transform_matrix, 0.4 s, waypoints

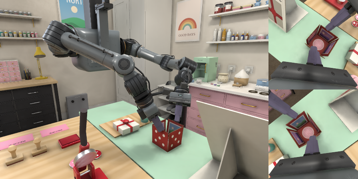R 663 -61 97, 22 42 -88, 89 -46 0, 0. L 660 54 97, 29 -55 -78, -88 -47 0, 0. Base. Camera 1048 -489 407, -76 59 -25, 62 79 -2
right matrix: 0.405 0.888 0.219 0.663 0.783 -0.460 0.418 -0.061 0.472 0.003 -0.882 0.097; gripper: 0.000
left matrix: 0.367 -0.884 0.289 0.660 -0.694 -0.467 -0.548 0.054 0.620 0.000 -0.785 0.097; gripper: 0.000
base: 0.000 0.000 0.000

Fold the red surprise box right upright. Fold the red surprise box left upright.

right matrix: 0.406 0.887 0.219 0.662 0.784 -0.461 0.415 -0.062 0.470 0.003 -0.883 0.093
left matrix: 0.352 -0.893 0.282 0.659 -0.694 -0.451 -0.562 0.049 0.629 0.002 -0.778 0.092
